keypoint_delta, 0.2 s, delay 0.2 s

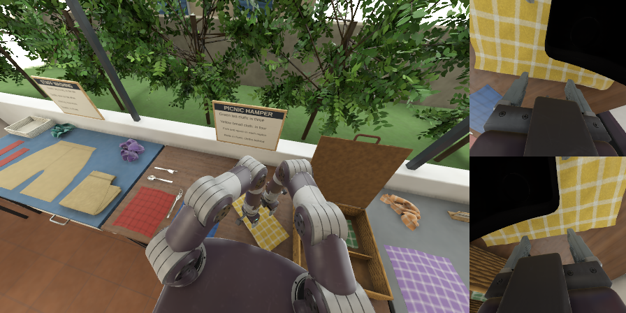R 186 891 392, -1 100 1, -54 -1 84, 76. L 81 892 325, 0 100 1, 55 1 -84, 76. Base. Head 15 48. Camera 956, 0 75 67, 100 0 0

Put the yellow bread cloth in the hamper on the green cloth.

R496516497501500501501500501 L498516499
